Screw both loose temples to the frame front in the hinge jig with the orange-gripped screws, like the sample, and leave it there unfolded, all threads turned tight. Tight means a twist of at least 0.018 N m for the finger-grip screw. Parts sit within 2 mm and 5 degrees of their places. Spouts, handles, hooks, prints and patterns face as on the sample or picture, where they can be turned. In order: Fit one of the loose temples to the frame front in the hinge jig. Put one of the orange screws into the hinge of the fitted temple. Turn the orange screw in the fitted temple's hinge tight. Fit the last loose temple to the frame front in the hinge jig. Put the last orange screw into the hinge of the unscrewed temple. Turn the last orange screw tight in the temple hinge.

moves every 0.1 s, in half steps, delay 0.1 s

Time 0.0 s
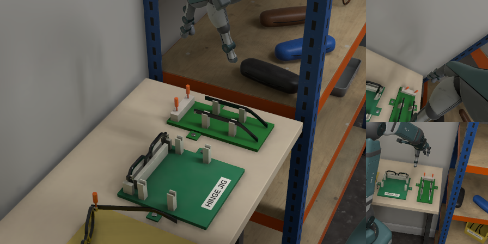C538 R506638484501600501436500577096t515488623i521606624m504606625e574537406

hold
Rm500498500
Ri498500500m500481499
Ri496500500m500456485
Ri495500500m501445462
Rm502460457
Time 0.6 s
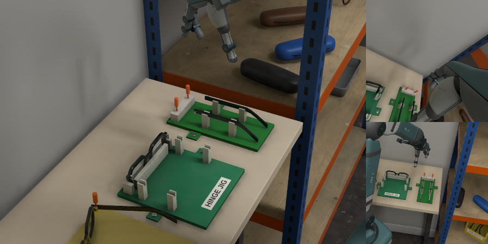C538 R506638484501600500436500577080t515488623i517606624m504560609e574537406

Ri498500500m502483470
hold
Rm500499493
Rt500501500i500499500m500500495
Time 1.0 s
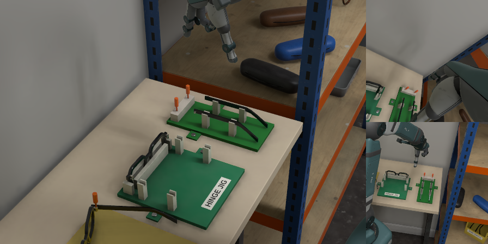C538 R506638484501600501436500577072t515488623i516605624m506543578e574537406

R502502501497502501500t500512501i500489501
R501506503497506501500t500513501i500487501
R503514508492510503500t500514501i500485501
R506522511488516503500t500513500i500486500
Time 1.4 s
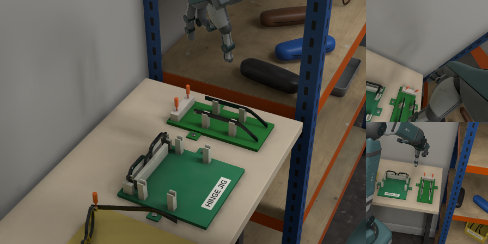C538 R506639484500600498439501580051t515501624i516591625m506544575e573538407

R507530514483524503500t500513500i500487500
R508536517481530507500t500513500i500488500
R509538519480532506500t500511500i500488500
R511540520480532506500t500510500i500488500
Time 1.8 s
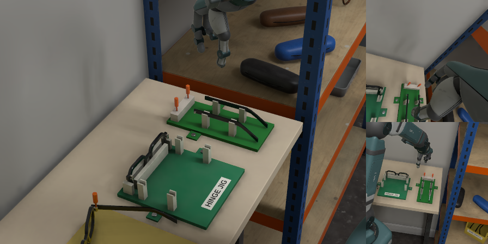C538 R507645486495599487454509588030t515515625i516577625m506544575e571539411

R511540520480532504500t500509500i500493500
R511540518480532504500t500509500i500495500
R511538518482534505500t500503499i500495499
R513538519482534505500t501515496i502481495m500500497
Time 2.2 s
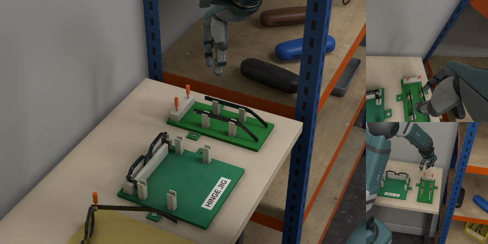C538 R509654490486595473478523595013t515526624i516566625m506544574e566544420

R513540519483534503500t500506498i500494498m500500499
R511538518483534503500t501519494i502485494m500500498
R512536517483534503500t500500501i500502501m500500501
R511532518484534501500t501508498i501493498m500500498
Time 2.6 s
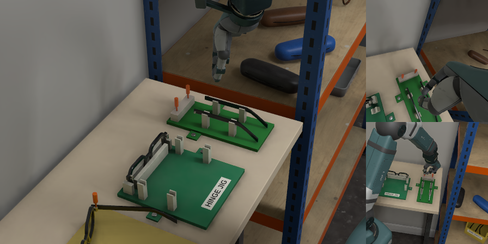C538 R511662494476591466501535594000t516539621i517552621m506544572e563548427

R514530517484534501500t499489504i498512504m500500502
R514526517484536501500t499490503
R514524517484536501500i498511503
R512522517485534500500
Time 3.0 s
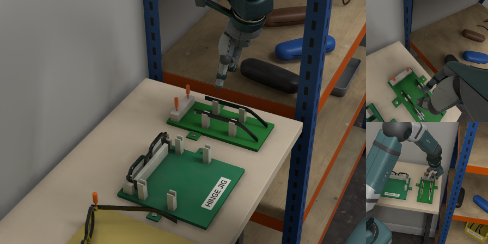C538 R513668497466586463524546585008t515530624i515563625m506544574e562552433

R512522517485534500500
R513522515485534500500
R511522514487530499500
R508522510490524498500
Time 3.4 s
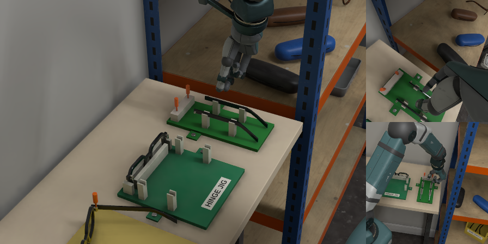C538 R515672500458583463543554572010t515529624i515564625m506544574e560556438

R506518507494518499500
R505514504
R501508503498504499500
hold
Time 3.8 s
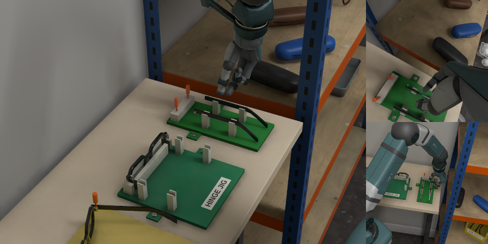C538 R516675501455582464549556566010t515529624i515564625m506544575e560558440

R500500500
hold
hold
R500504500
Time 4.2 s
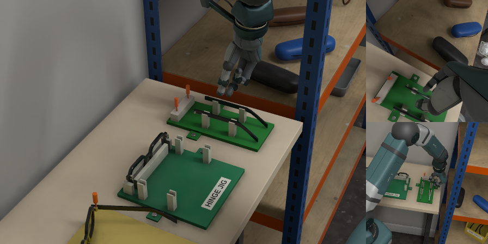C538 R516675501455582464550556566010t515529624i515564625m506544575e560558440

R501510498
R502520496
R502528496
R502528496
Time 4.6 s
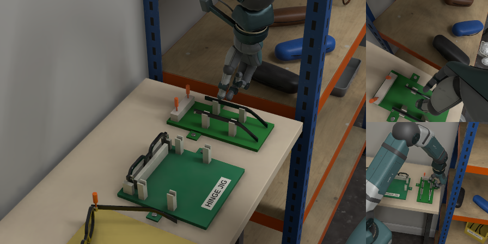C538 R516679501455582464550556566010t515529624i515564625m506544575e559560442

R501520498
hold
R500504500
hold
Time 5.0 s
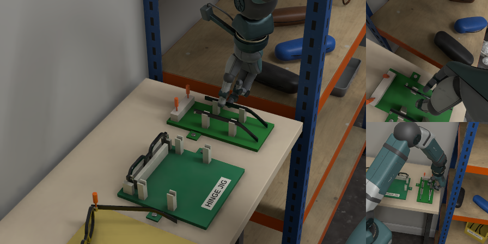C538 R516682501455582464550556566010t515529624i515564625m506544575e558561443

R500500500
Rt500502500i500499500
Rt500506500i500495500
hold
Rt500505500i501495500
Rt500505500i501495500
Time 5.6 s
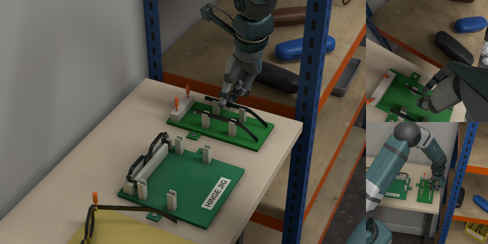C538 R516682501455582464550556566003t515534625i516560625m506544574e558561443

Rt500505500i501495500
Rt500505500i500495500
Rt500505500i500500499
Rt500502499i500497499
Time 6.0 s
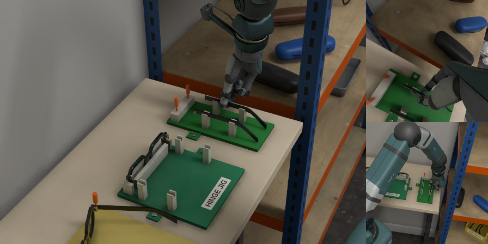C538 R516682501455582464550556566000t515539625i516556626m506544574e558561443

Rt500505498i501493498m500500499
Rt501508497i502489497m500500497
Rt501510497i502488496
Ri502488496m500500497
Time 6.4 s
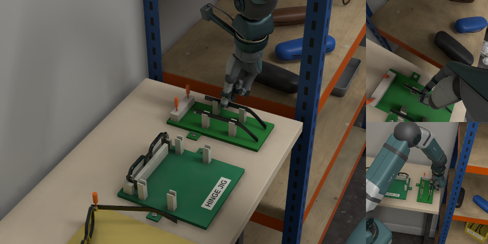C538 R516682501455582464550556566000t515540624i516555626m506544573e558561443

R500498500t501510496m500500497
R500494500m500500497
R498486499m500500497
R497476497
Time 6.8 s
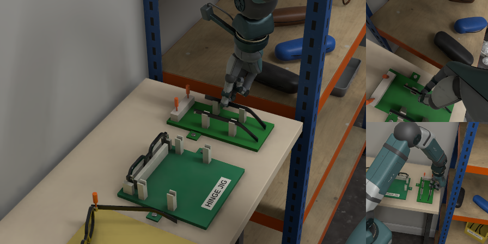C538 R516681501455582464550556566000t515540624i516554626m506544569e559561442

R492468488500502500500m500500497
R486464474
R474472455m500500497
R463480437497500501500
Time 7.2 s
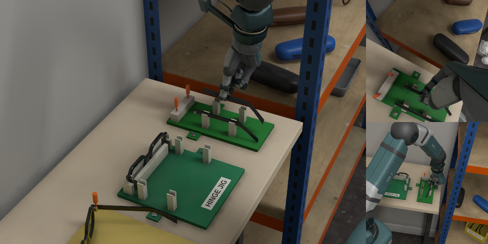C538 R514675497454581464550557566000t515541624i516554626m506544566e559556437

R454490422496500500500m500501498
R449496413496500500500
R446498407
R446498407497498501500
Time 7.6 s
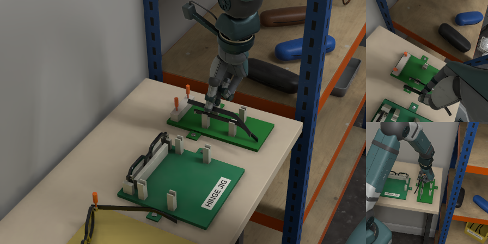C538 R505673480454580463550558564000t515541624i516554626m506545564e556552428

R446500407496498500500
R444500406496498500500
R444500406496496498500
R446498407496496498500
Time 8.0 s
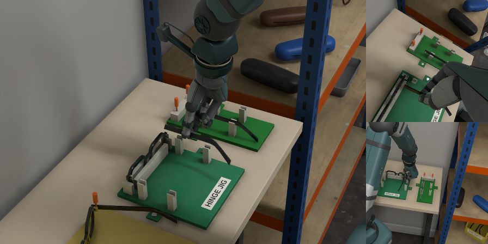C538 R493673461454579460549560564000t515541624i516554626m506545564e551550420

R450502418496496498500
R458510428
R469518447498498499500
R481520465
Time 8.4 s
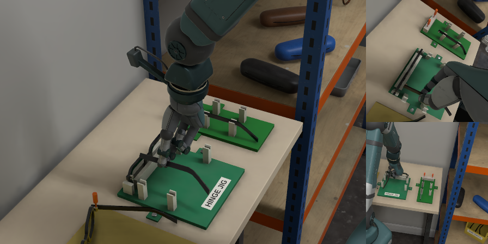C538 R484674444456579457548561563000t515541624i516554626m506545564e546550414

R489518482500498500500
R494516493
R498510499
hold
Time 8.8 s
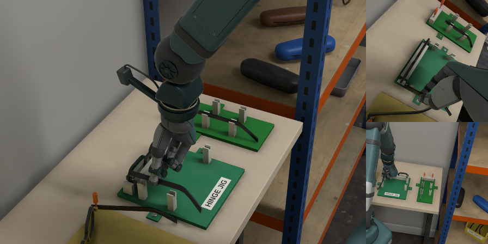C538 R482678441457579457547561564000t515541624i516554626m506545564e544552414

hold
hold
R502502501500504500500
R503506499498508499500
R503510499497508497500t502509498m500500499
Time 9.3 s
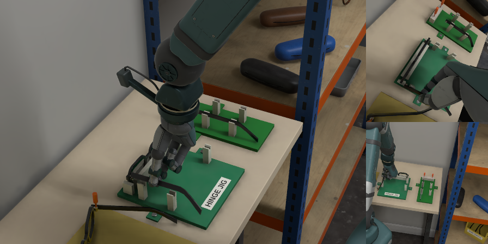C538 R482678441456579457548561563000t515541624i516554626m506545564e543552414

R503512499497506497500
R502510501
R502506501500502500500
Rt502507497i502490496
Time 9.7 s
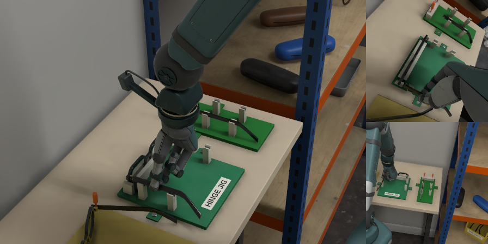C538 R482680441456579458552561560000t515541624i516554626m506545563e542553415

Rt501504499i501494498
Rt501503498i500495498m500500502
Rt501504499m500499503
Rt501503499i501496499m500500502
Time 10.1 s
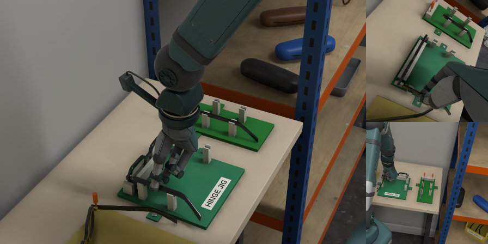C538 R483681441455579458552561560000t515540624i516554626m506545564e542553415

Rt500501500i500499500m500500499
Rt500499500i500501500
Rt500497500i500503500m500500498
Rt500495500i500505500
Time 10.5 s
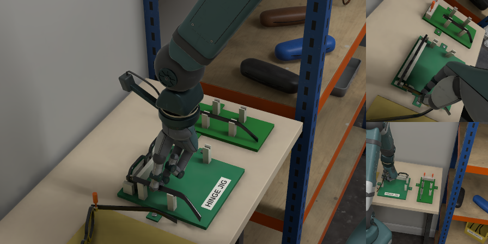C538 R483681441455579458552561560000t515539624i516555626m507545564e542553415

Rt500492500i499508500m500498503
Rt500494500i499505500m500497505
Rm500499507
Rt500499500
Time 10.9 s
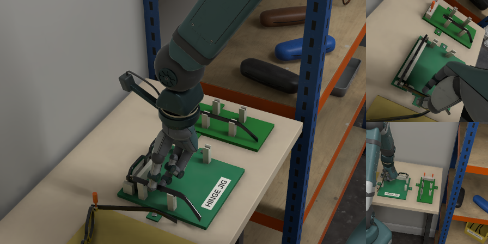C538 R483681441455579458552561560005t515532624i516562626m507543566e542553415

hold
Rm500500502
R500496500m500500502
R498494499m500500502
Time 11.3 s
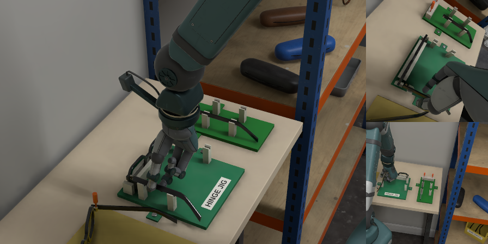C538 R482680441455579458552561560007t515531624i516562626m507543572e542553415

R499490497m500500502
R497490497m500501502
R499490497
R499492497
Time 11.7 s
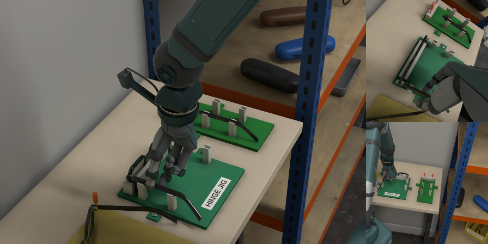C538 R482678440455579458552561560007t515531624i515562626m507543574e543552414

hold
hold
hold
R505504504
R507510508500502500500
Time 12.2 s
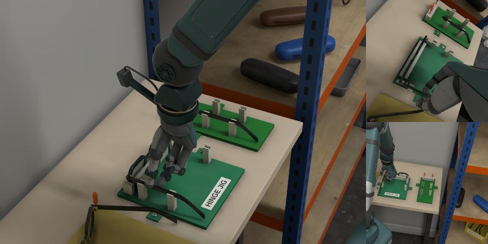C538 R482678440455579458552561560007t515531624i515562626m507544574e543552414

R512514512500504500500
R511516514500504500500
R506514511
R498508510
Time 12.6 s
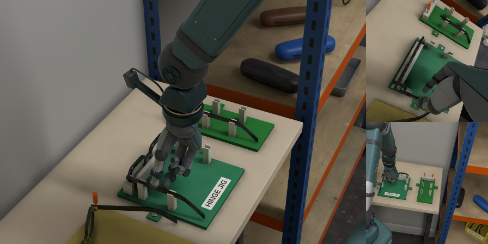C538 R484681442454579459553561559007t515531624i515562626m507544574e543553415

R490504508
R488502508
R488502508t501502500
R491502505
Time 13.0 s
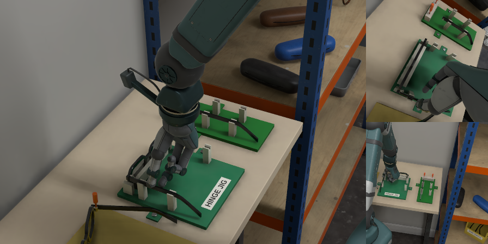C538 R482681444454579459553561559009t514529625i515562626m507544574e541554417

Rt502503500
hold
Rt503503499
Rt503504499
R499500502t504501499i500502500
R499496502500498500500
